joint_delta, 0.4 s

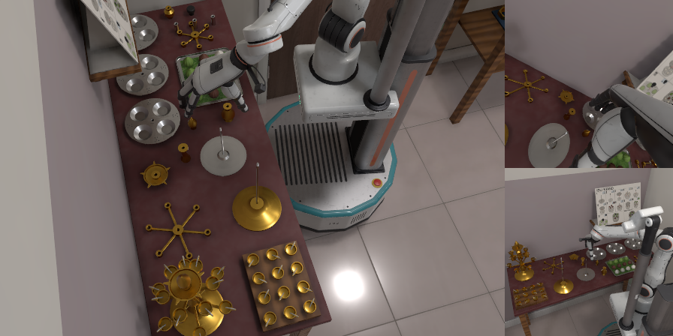R joints -43 -11 122 -49 53 48, 465 272 225, 0 0 -100, 100 0 0, 136, tips 21 -15 175, 30 148 177, 6 149 178, -18 150 173, -40 147 146. Torso joints 453. Base. Camera 413 1077 1358, -3 -47 -88, -100 7 0

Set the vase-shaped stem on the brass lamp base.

R500500499500501499482i494500500m501437479r501441491l502469509
